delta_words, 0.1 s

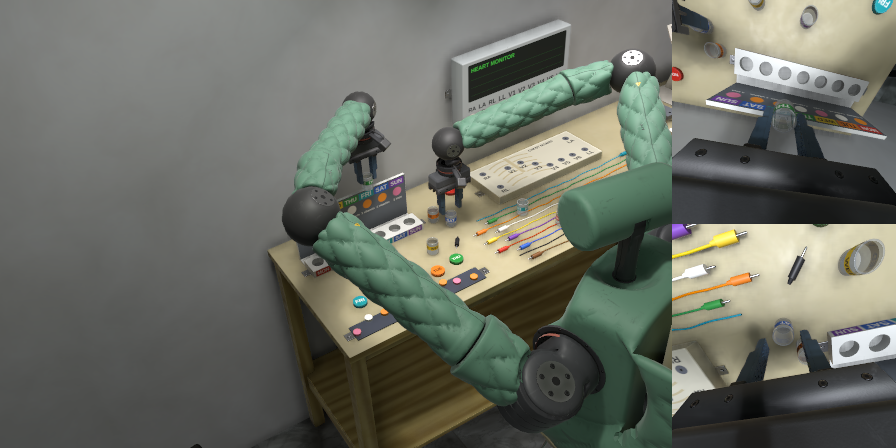R 180 1213 1616, 0 100 -1, -88 0 -47, 45. L -47 1070 1598, 0 100 0, -88 0 -47, 31. Base. Camera 1279, -7 61 79, 99 12 0

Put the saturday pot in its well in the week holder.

R right 0 L left 19 down 15 near 39 tipaway 0 close 5 B500500500
